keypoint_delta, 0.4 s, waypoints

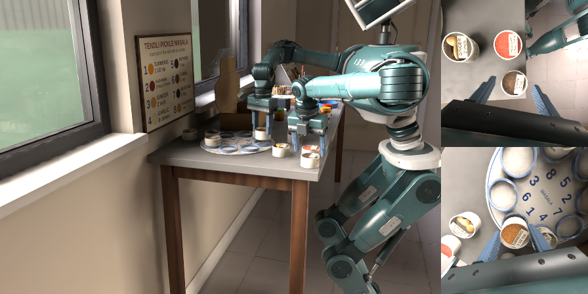R 143 366 1367, 0 100 -1, -64 1 77, 57. L 269 376 1146, 15 97 21, 81 0 -58, 76. Base. Camera 431, -1 30 95, 100 3 0

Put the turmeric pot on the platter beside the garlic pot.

R500519499496501505503501497 L500521500500500501500499501 B500500500
